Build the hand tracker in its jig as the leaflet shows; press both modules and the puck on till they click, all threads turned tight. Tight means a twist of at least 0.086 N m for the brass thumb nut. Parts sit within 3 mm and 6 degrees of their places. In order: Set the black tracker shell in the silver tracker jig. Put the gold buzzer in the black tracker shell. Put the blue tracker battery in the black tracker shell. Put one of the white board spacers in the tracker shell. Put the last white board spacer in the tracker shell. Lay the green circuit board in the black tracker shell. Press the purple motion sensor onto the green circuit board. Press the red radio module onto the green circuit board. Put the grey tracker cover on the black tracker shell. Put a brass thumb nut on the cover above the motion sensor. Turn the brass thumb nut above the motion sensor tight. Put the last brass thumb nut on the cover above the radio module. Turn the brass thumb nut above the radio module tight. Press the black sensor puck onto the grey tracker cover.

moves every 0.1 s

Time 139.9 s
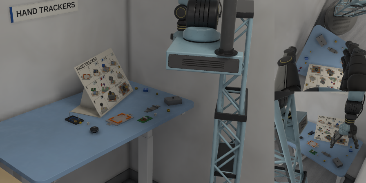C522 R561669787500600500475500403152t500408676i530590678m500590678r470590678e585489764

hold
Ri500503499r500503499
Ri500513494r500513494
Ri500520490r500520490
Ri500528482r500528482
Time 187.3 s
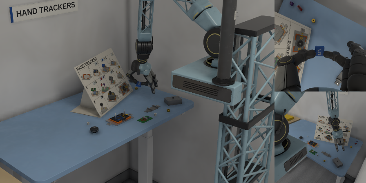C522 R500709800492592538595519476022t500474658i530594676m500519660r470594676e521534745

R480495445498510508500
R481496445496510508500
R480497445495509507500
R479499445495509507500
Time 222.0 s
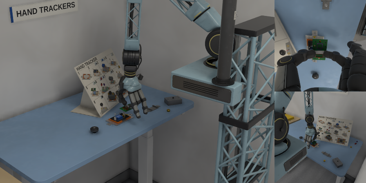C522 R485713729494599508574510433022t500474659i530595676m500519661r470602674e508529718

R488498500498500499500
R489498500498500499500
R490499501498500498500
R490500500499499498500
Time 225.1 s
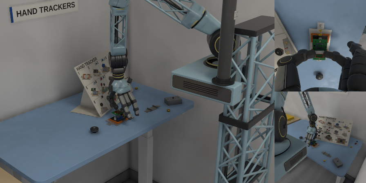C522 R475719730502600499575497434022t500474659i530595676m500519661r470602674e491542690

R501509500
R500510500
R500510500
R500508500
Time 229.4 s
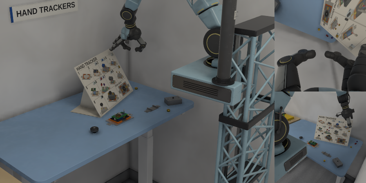C522 R492663825508591542402498522025t500475657i530625657m500523660r470624657e535515732

R502484533497467484500
R501485532496469487500
R500486530494471489500
R500487529493472490500
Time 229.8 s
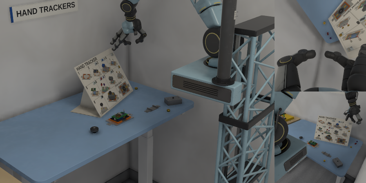C522 R493656838508592538404518476025t500475657i530625657m500523660r470624657e545517744

R498488529493472492500
R496488528492473495500
R497488528491474496500
R496489530490474498500
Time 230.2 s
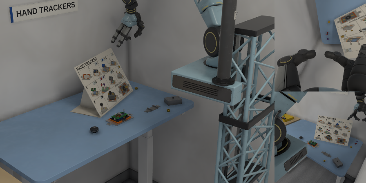C522 R492651850503596528423520439025t500475657i530625657m500523660r470624657e556522758

R492490531489474500500
R489489532488475503500
R487490532488477505500
R483492531488482506500
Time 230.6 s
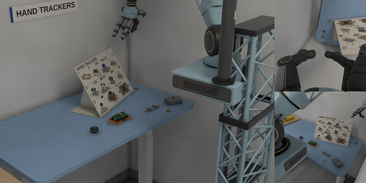C522 R487647863492599510449504414025t500475657i530625657m500523660r470624657e566535775

R479495528489487507500
R478500520493493506500
R481504513497497503500
R486504505
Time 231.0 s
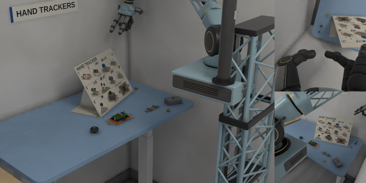C522 R479647871486599499458493410025t500475657i530625657m500523660r470624657e563552785

R491503502
hold
hold
hold
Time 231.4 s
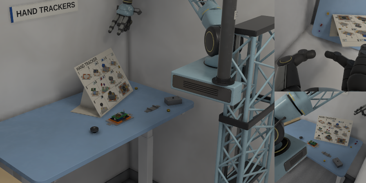C522 R477647871486599499458493410025t500475657i530625657m500523660r470624657e561554786

hold
hold
R501504501
R502509502
R503517504499500500500
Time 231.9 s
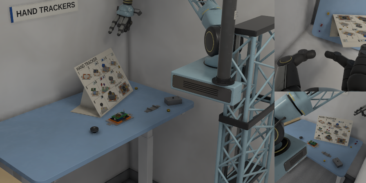C522 R478649871486599499458493410025t500475657i530625657m500523660r470624657e561554786

R505523505499501499500
R507530507
R508535508500501499500
R510539508499501498500
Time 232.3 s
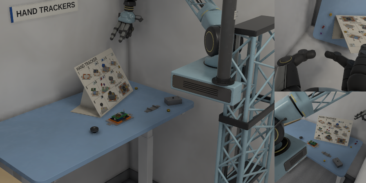C522 R480661874487599498456493410025t500475657i530625657m500523660r470624657e561561789

R509539509
R506540507500500499500
R504541504500500499500
R501542502
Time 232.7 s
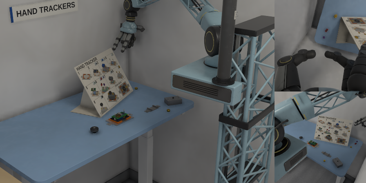C522 R483679877489599497456493411025t500475657i530625657m500523660r470624657e559572793

R500542503500501499500
R501542502
R500542501
R497541500500500499500
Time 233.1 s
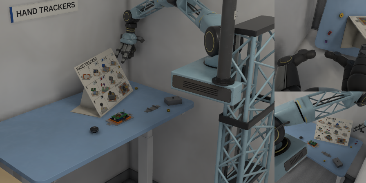C522 R483697878490599497455493411025t500475657i530625657m500523660r470624657e556583796

R494539498
R488538492
R485535488e490522501
R483531487500501500500
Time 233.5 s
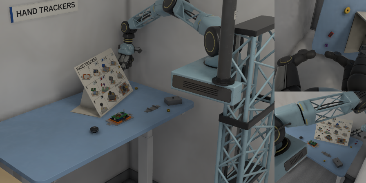C522 R479713875491600496455493411025t500475657i530625657m500523660r470624657e551595796

R484527489500501499500
R486522491
R489517492
R494512495
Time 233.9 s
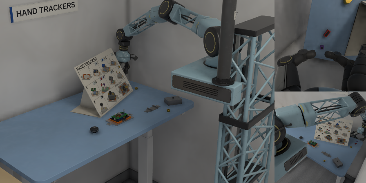C522 R473723871492600496454493411025t500475657i530625657m500523660r470624657e546602795

R497507498
hold
hold
hold
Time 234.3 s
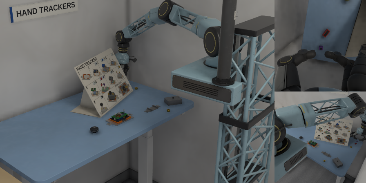C522 R472725870492600496454493411025t500475657i530625657m500523660r470624657e545603795

hold
hold
R500503498t500503500m500497500
R500506497t500505500m500495500
R500508497
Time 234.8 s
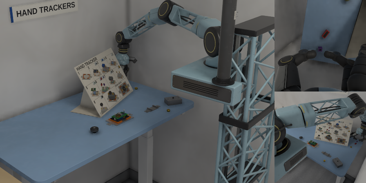C522 R472727870492600496454493411020t500477657i530625657m500520660r470624657e545604795

R500508498t500504500m500495500
R500508498t500503500m500495500
R500506499t500503500m500495500
R500503500t500503500m500495500
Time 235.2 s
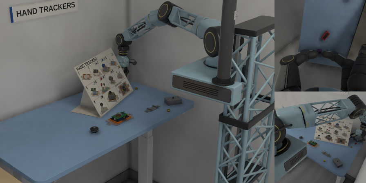C522 R472730869492600496454493411011t500481658i530625657m500515660r470624657e545606795

R500501500t500504500m500495500
Rt500504500m500495500
R500500500t500504500m500495500
Rt500504497i500498501m500492495r500498502
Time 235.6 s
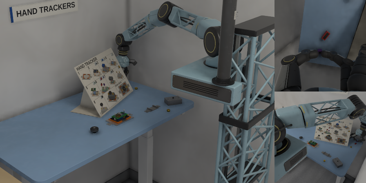C522 R472730869492600496454493411006t500483659i530625657m500512661r470624657e545606795

Rt500509493i500495504m500484489r500494505
R500500500t500513490i500493506m500477483r500493506
R500497500i500492506m500477484r500492506
R500494500t500515491i500492506m500476484r500492506
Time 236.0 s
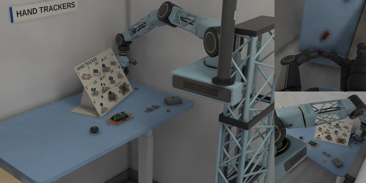C522 R472729869492600496454493411006t500483658i530616664m500512660r470617663e545606795

R500492500i500492506r500492506
R500492500i500492505r500492505
R500492499i500492505r500492505
R500494499i500492505r500492505
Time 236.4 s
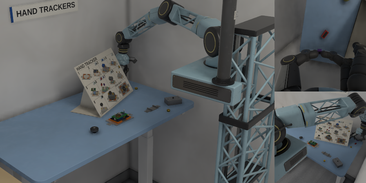C522 R472726869492600496454493411006t500482659i530607670m500512660r470607669e545603795

R500495500i500492505r500492505
Ri500492505r500492505
Ri500493503r500492504
hold
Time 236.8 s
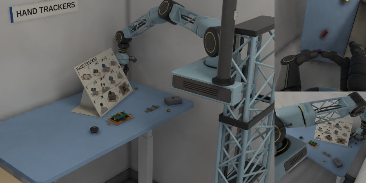C522 R472725869492600496454493411006t500482659i530598675m500512660r470598675e546602795

hold
R502496501i500497501r500497501
R505492503
R509485506
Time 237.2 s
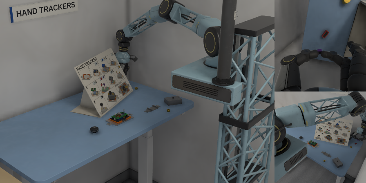C522 R474723870492600496454493411006t500482659i530595676m500512660r470594676e546601795

R512480509
R515474512500499501500
R517469513
R518466513
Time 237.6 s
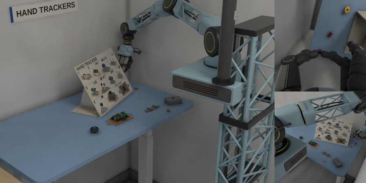C522 R480711875491600496455493411006t500482659i530594676m500512660r470594676e552594796

R516464512
R510462507500500501500
R504458502
R500457499
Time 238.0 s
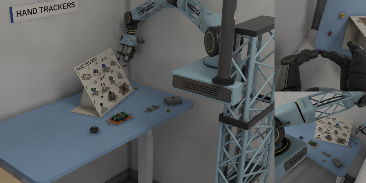C522 R484694878490599497455493411006t500482659i530594676m500512660r470594676e557583796

R499458498500500500500
R499459498500500501500
R500457498
R498457497501499501500
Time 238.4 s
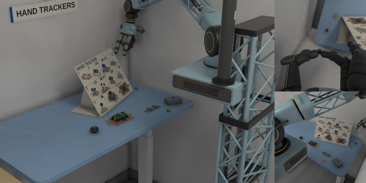C522 R483676877489599498455493411006t500482659i530594676m500512660r470594676e559571793

R495459494
R493460492500499501500e505479493
R491460491500499501500
R492464492500499501500
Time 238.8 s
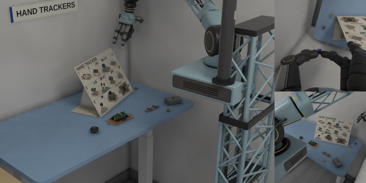C522 R480659874487599499457493410006t500482659i530594676m500512660r470594676e561561789

R493468492500500501500
R501479492501500501500
R510489492502501500500
R515496486505507499500
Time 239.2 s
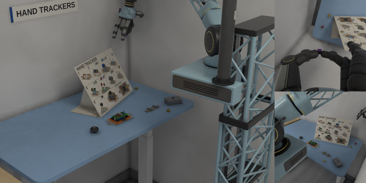C522 R482652871487599501455495411006t500482659i530594676m500512660r470594676e564553786

R517500480508513498500
R516502474510518499500e511456472
R514504472510523500500e503458468
R512507471510527502500
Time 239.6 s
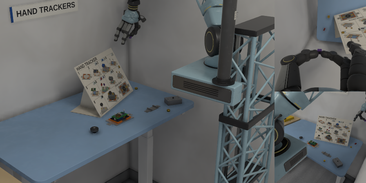C522 R488653860490598519431507428006t500482659i530594676m500512660r470594676e567535774

R508507471509528503500
R506507471508527505500
R505508473507527506500
R505509474505527507500
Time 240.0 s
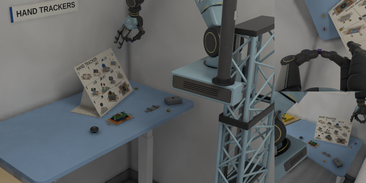C522 R491656849493594534408507462006t500482659i530594676m500512660r470594676e558521758

R502508475504526508500
R502508476503525509500
R501509475503525510500
R501510473501528512500
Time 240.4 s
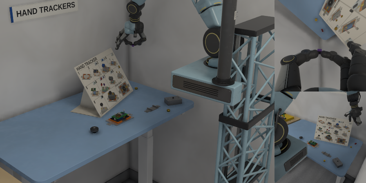C522 R491660838493591541400493499006t500482659i530594676m500512660r470594676e547516745

R499511470500531514500
R499513468498534516500
R499514465497536517500
R498515464496538518500
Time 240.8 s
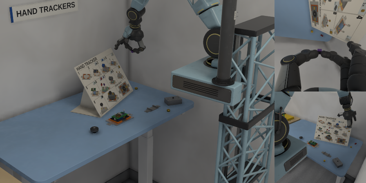C522 R491665824492590542417470548006t500482659i530594676m500512660r470594676e537514732

R497515464495539518500
R497516464494539518500
R497516464494539518500
R496516464494538518500
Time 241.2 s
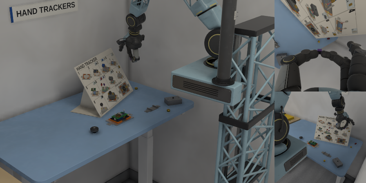C522 R489672809490591540468459585006t500482659i530594676m500512660r470594676e528515722

R495516464494538518500
R495516464494539518500
R495516464494539518500
R494517464493538517500
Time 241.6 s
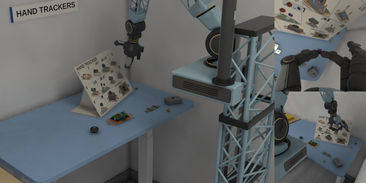C522 R487679793487592538531467589006t500482659i530594676m500512660r470594676e522516714

R494518464493538517500
R494518464492538517500
R494518463492539517500
R494518463491539517500
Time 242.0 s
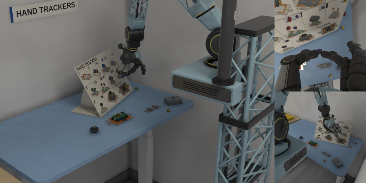C522 R484687777485592535581491558006t500482659i530594676m500512660r470594676e519517712

R494519462490538516500t500516490m500477485
R494518464489537514500
R494518465487536511500
R493518465485535509500
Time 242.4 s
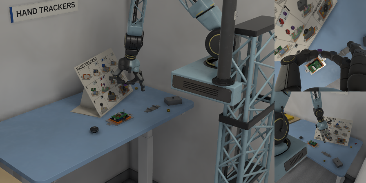C522 R482695762485595528599514506006t500483659i530594676m500512660r470594676e519519716

R493520464483536506500
R494521465482534503500e468516469
R493518469485527500500e466519463
R495515476489520498500e470519466
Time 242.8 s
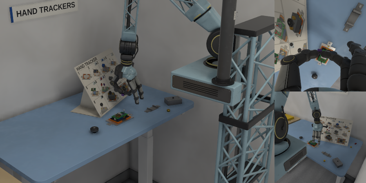C522 R479704747491599511590513458006t500483659i530594676m500512660r470594676e508525707

R497513481490517497500e474519470
R498514481490516496500e477519476
R497518478491514496500e478522482
R497524474491511495500e477526486
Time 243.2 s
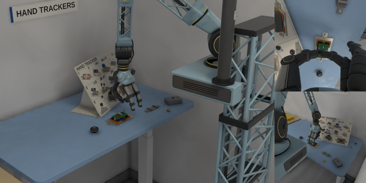C522 R478711738497600499578501438006t500483659i530594676m500512660r470594676e498534696

R498527478493506495500e479526494
R499525489e485521504
R500518497499501500500e492514510
R501511500
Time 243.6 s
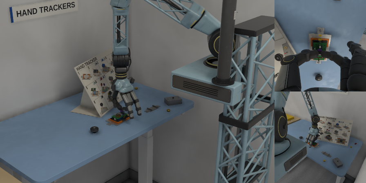C522 R478720733501600494576495435006t500483659i530594676m500512660r470594676e491543696

R500505500
hold
hold
hold
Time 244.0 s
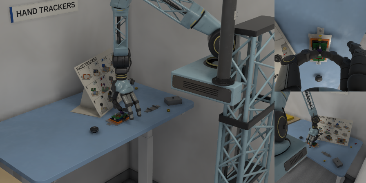C522 R478721733501600494576496435006t500483659i530594676m500512660r470594676e491544697

hold
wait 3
R501501500499500501500
R501503500498500502500
R501503501498500502500
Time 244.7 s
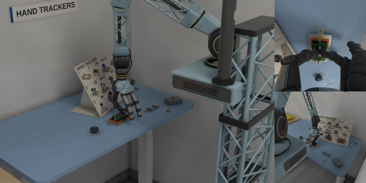C522 R478722733499600493576496435006t500483659i530594676m500512660r470594676e491543700

R501503501498500501500
R501503499
R501504500
R500505500
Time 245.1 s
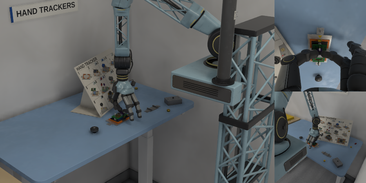C522 R478723733498600491576495435006t500483659i530594676m500512660r470594676e491544704

R500506500
R500509500
R500511500
R500513500500500500500
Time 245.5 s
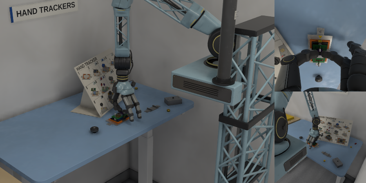C522 R478724733498600491576496435007t500483658i530594676m500513660r470594676e491545705

R501514500
hold
hold
R501509500t500514493
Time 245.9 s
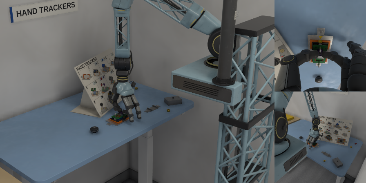C522 R478724733498600492576496435007t500483656i530594676m500514658r470594676e491545706

R501505499
R501502499
R501499500
R501498500
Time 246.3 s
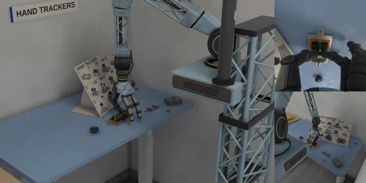C522 R478724733498600491576496435006t500482658i530594676m500512660r470594676e492545705

R500497500
R500497500
R500497500t500516490
hold
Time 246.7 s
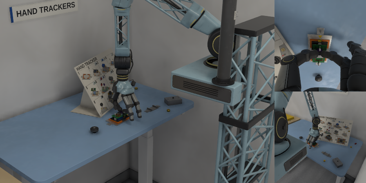C522 R478723733498600491576496435006t500482658i530594676m500512660r470594676e492544704

hold
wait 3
R500503500t500508496m500487493
R500505500t500499500m500499500
Rm500501500
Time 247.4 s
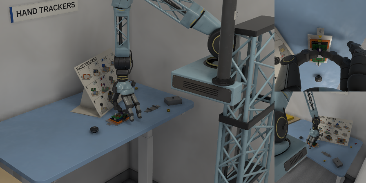C522 R478723733498600491576496435006t500482658i530594676m500512660r470594676e492545704

hold
R500501500t500498500m500502500
R500500500
R500497500t500494500i500502499m500506501r500502499
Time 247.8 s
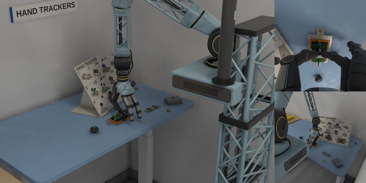C522 R478724733498600491576496435009t500481658i530594676m500513660r470594676e492545704

R500494500t500493500i500515492m500510500r500515492
R500489501t500490500i500520489m500512500r500520489
R501485504500500501500t500490500i500517490m500512500r500518490
R503482515502500505500i500514490m500508500r500515490e514483508
